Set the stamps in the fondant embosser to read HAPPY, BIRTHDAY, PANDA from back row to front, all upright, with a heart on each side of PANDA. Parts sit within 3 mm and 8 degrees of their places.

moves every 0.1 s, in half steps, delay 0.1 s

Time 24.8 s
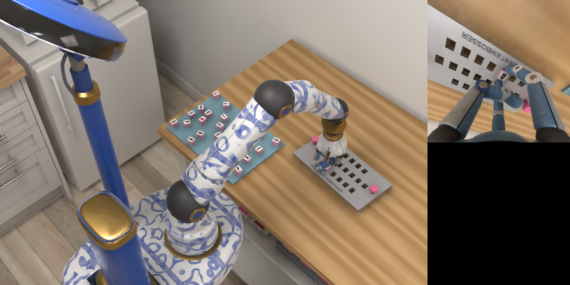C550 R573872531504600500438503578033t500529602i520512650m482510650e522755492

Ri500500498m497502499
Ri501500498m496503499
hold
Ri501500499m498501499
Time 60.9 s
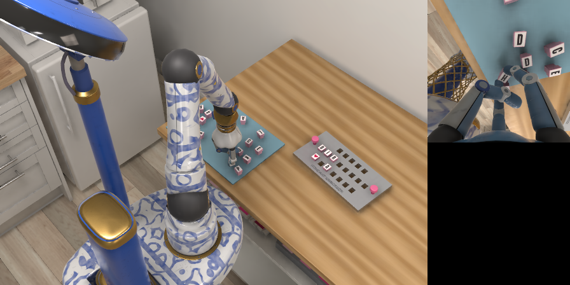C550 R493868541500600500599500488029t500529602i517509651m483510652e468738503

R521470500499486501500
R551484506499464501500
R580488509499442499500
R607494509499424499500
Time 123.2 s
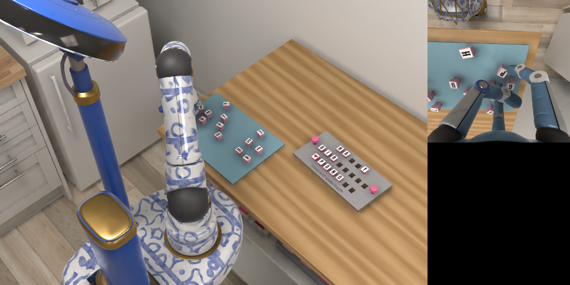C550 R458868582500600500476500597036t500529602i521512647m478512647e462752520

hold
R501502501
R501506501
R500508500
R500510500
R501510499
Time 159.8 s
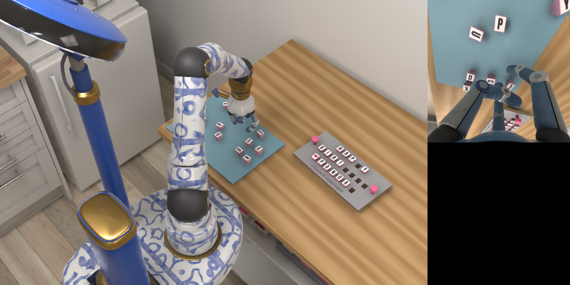C550 R501865571500600501581499558036t500529602i521512647m479512647e473748516

R414512536499452501500
R443512523500468500500
R471510512500484500500
R490504504
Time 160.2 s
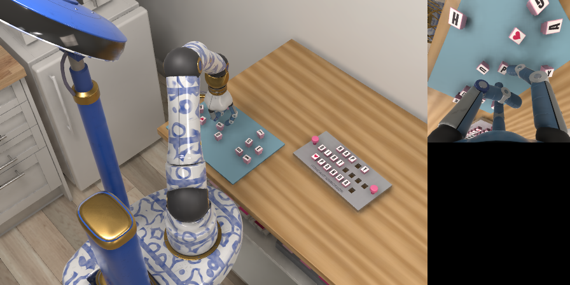C550 R486867578500600500560500580036t500529602i521512647m479512647e468750519

R499502501
hold
hold
hold
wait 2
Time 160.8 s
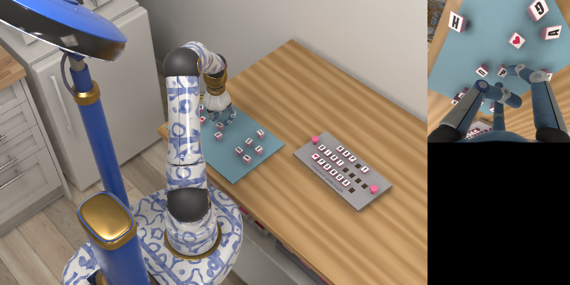C550 R485868578500600500559500580036t500529602i521512647m479512647e467751519

R501500499
hold
hold
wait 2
R500504500
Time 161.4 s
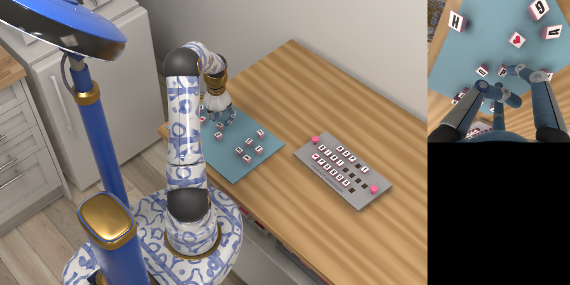C550 R485868578500600500559500580036t500529602i521512647m479512647e467751519

R501508499
R501512499
R500512500e493506507
R499510501
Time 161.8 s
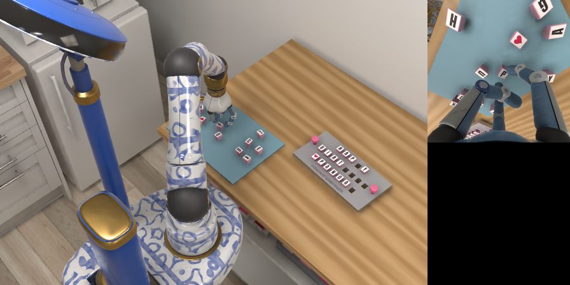C550 R485870578500600500559500580036t500529602i521512647m479512647e468751520

R500510500
R500512500
R500508500
hold
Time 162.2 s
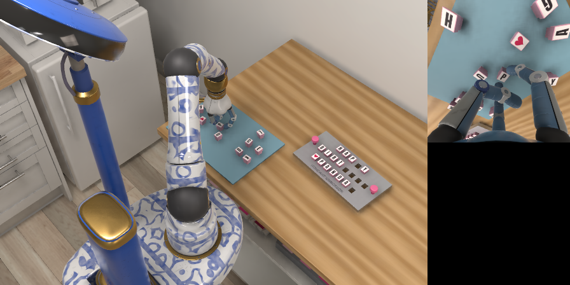C550 R485872578500600500559500580036t500529602i521512647m479512647e467753521

hold
hold
Ri497498500m503498500
Ri495497501m505497501
hold
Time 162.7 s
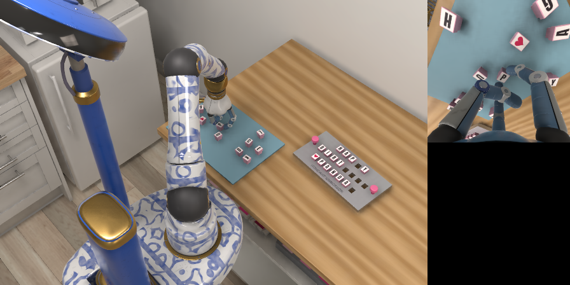C550 R485872578500600500559500580034t500529602i520512647m480512647e467753522

Ri495497501m505497501
Ri495497500m505497500
Ri495498500m505498500
Ri494499500m505498500
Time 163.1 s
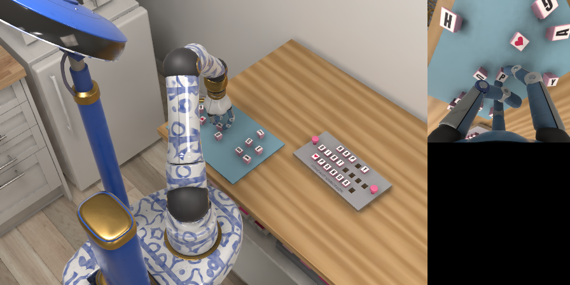C550 R485872578500600500559500580029t500529602i517509649m483509649e467753521

Ri494500500m506500500
Ri493501500m507500500
Ri491501499m509500499
hold
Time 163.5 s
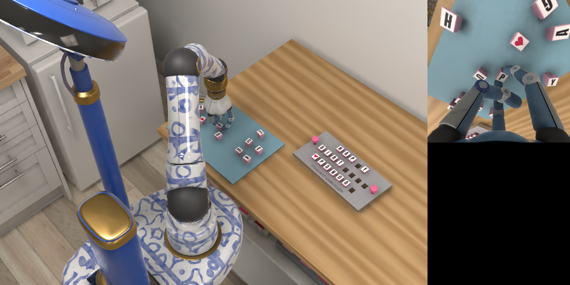C550 R485872578500600500559500580029t500529602i517509650m483509651e467753521

hold
R500474500
R501448499500502500500
R507448496500504500500
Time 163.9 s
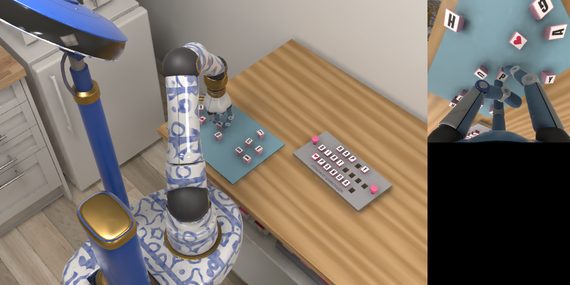C550 R485868578500600500560500580029t500529602i516510651m483510652e467752520

R519468491500510500500
R546482483500522500500
R573488470500536503500
R597492462500546503500
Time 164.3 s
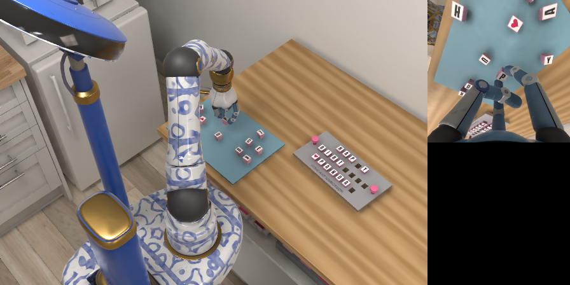C550 R492862575500600500569500573029t500529602i516510651m483510652e468748516

R610498459500552500500
R616500456500556500500
R615500455500556500500
R618500455500556500500
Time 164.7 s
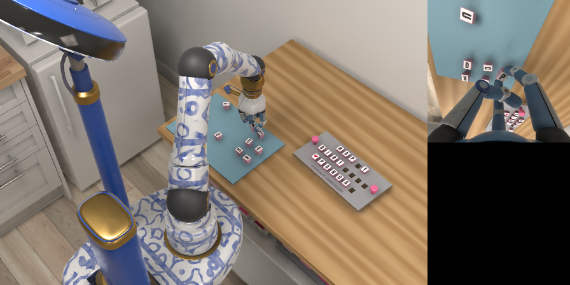C550 R516861566499600501591501540029t500529602i516510651m483510652e477747515

R618500455500556500500
R616498456501556501500
R615500455501556501500e549526507
R618500455500556500500
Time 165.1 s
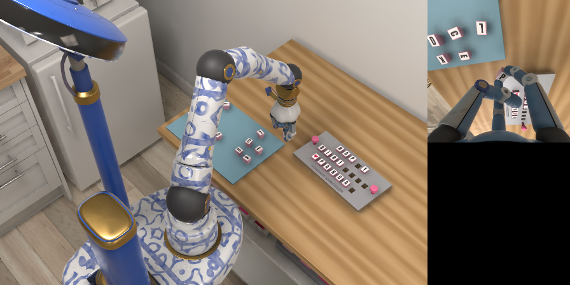C550 R541861556498600502600502499029t500529602i516511651m483510652e488750515

R616500456500556500500
R618498455500556500500
R618500455500556500500
R615502455501556501500
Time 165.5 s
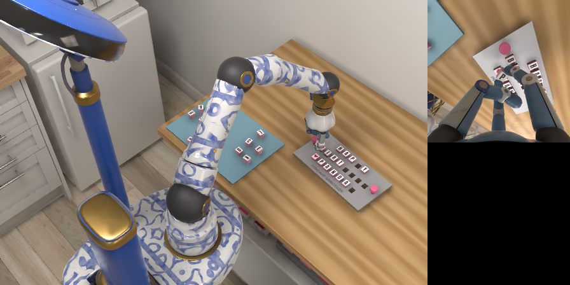C550 R566861547498600502591503458029t500529602i516511651m483510652e500758516

R615506455501556501500
R603512460500550500500
R586518467500540500500
R557520479500526500500
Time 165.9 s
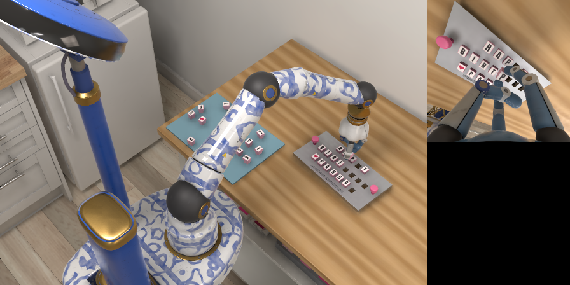C550 R589863538497600503568504427029t500529602i516511651m483510652e516769515

R530516489500514500500
R510508496500506497500
hold
R500500500
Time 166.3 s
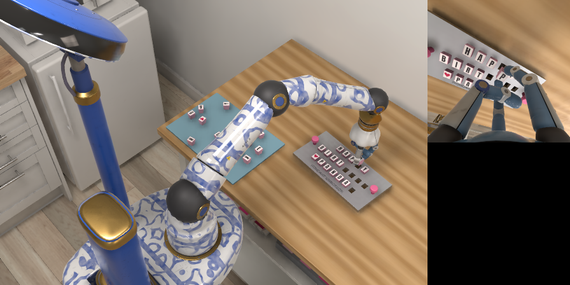C550 R595866535497600503560504420029t500529602i516511651m483510652e523776513

hold
hold
R499504501500496500500
R499508501500492500500
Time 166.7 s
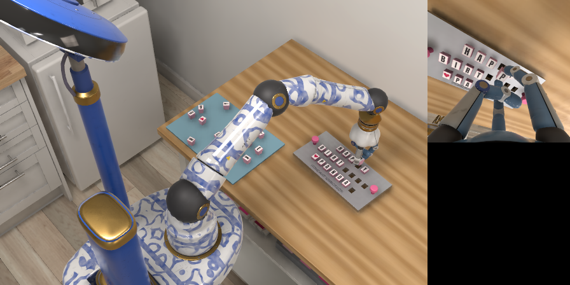C550 R596866535498600503561504421029t500529602i516511651m483510652e523776513

R500510500
R500510500
R500512500
R500510500
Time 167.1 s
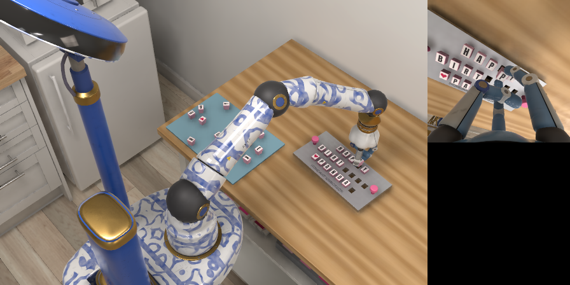C550 R595869536498600503563504423029t500529602i516511651m483510652e523777514

R501506499
R501504499
R500504500
R500506500
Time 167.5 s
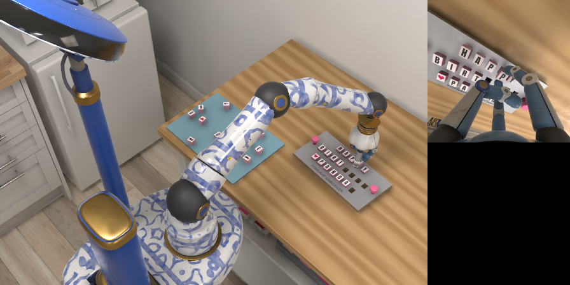C550 R596870536498600503563504423029t500529602i516510651m483509652e523778514

R500510500
R500512500
R500508500
hold
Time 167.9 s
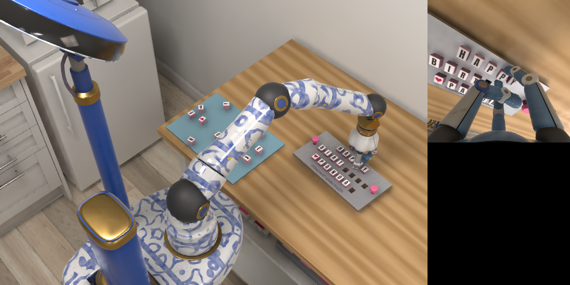C550 R595872536498600503563504423029t500529602i516511651m483510652e524779514

hold
Ri500501499m500500499
Ri505502499m498501499
Rm496503499
Ri505502499
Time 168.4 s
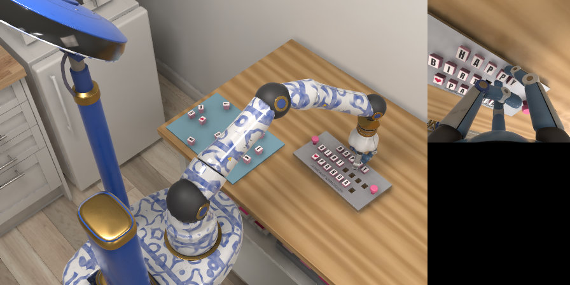C550 R596873536498600503563504423031t500529602i518511651m481510651e524779514

Ri501501499m499501499
Ri500500498m499501498
Ri500500498m498501498
hold
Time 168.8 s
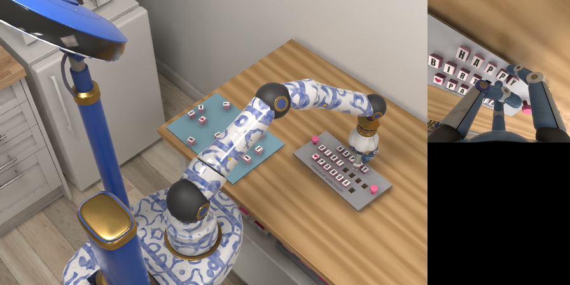C550 R596872536498600503563504423035t500529602i521512649m480512650e524779514

Ri501500498m499501498
Rm501500498
hold
Rm500500499
R500496500
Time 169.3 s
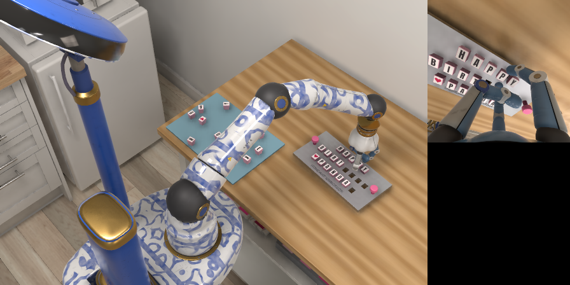C550 R596872536498600503563504423035t500529602i521512647m479512647e524779514

R500480500
R497464500
R491466502500498500500
R480478507
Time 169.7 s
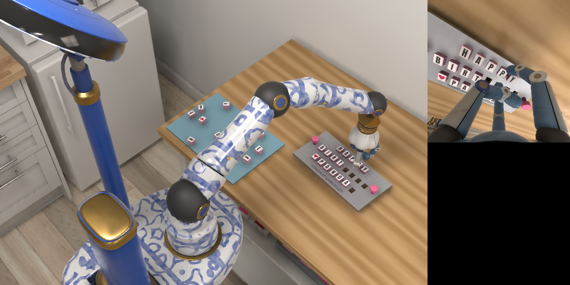C550 R595869536498600503563504423036t500529602i521512647m479513646e523777514

R453488520500498500500
R427490532500498500500e442460525
R400494543500496500500e425454529
R385498548499494501500e418454528
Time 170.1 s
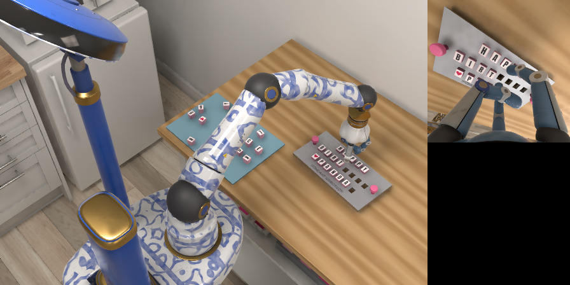C550 R586865540498600503564504424036t500529602i521512647m479513646e515770516

R381500549499494501500e417458520
R379500551499496501500
R379500551497496500500
R379498551497496500500
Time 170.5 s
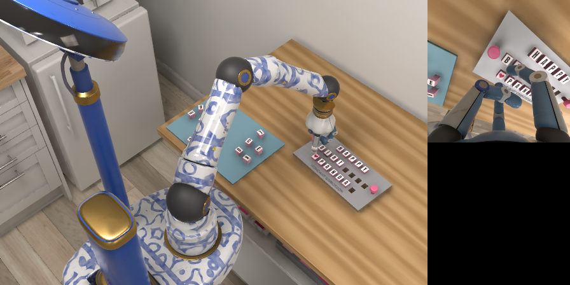C550 R561865550499600503567503426036t500529602i521512647m479513646e497760521

R379498551499494501500
R382500551499494501500
R382500551499496501500
R379500551499496501500
